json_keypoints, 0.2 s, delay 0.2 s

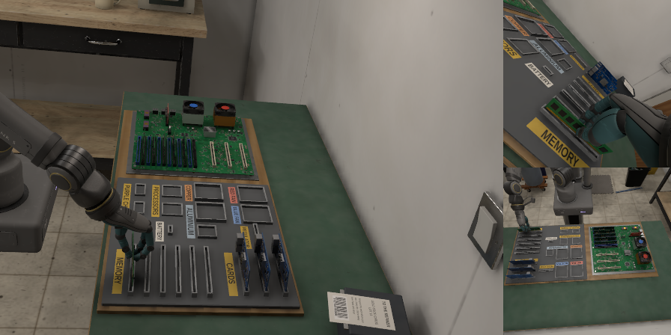R 367 -226 60, 1 0 -100, 100 -3 1, 0, tips 13 33 104, 20 45 105, 5 46 105. Base. Camera 381 -1149 798, 17 85 -49, 98 -12 13
{"arm": {"points": [364.8, -226.6, 180.1, 356.4, -225.8, 60.0, 376.6, -226.4, 60.3], "thumb": [12.8, 32.8, 104.2], "index": [20.2, 44.9, 105.3], "middle": [5.3, 46.5, 104.7]}, "base": [0.0, 0.0, 0.000]}

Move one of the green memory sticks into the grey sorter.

{"arm": {"points": [362.8, -227.0, 173.8, 357.0, -225.6, 53.5, 377.2, -227.2, 54.3], "thumb": [13.6, 37.0, 102.7], "index": [19.3, 42.1, 104.5], "middle": [5.2, 45.0, 104.0]}, "base": [0.0, -0.1, 0.000]}
